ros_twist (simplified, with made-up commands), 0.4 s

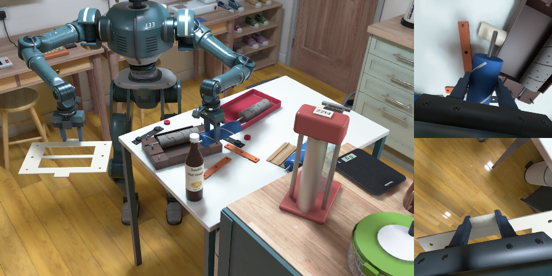R 546 -210 109, 1 0 -100, -5 100 0, 49. L 508 326 110, 5 5 -100, -82 -57 -7, 51. Base. Camera 1941 279 1099, -82 2 -57, 1 100 2

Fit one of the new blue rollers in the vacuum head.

right_twist: {linear: {x: 0.000, y: 0.000, z: 0.000}, angular: {x: 0.00, y: 0.00, z: 0.00}}
right_gripper: {position: 0.039}
left_twist: {linear: {x: -0.006, y: -0.250, z: -0.004}, angular: {x: -0.07, y: 0.09, z: -0.26}}
left_gripper: {position: 0.043}
cmd_vel: {linear: {x: 0.000, y: 0.000}, angular: {z: 0.000}}
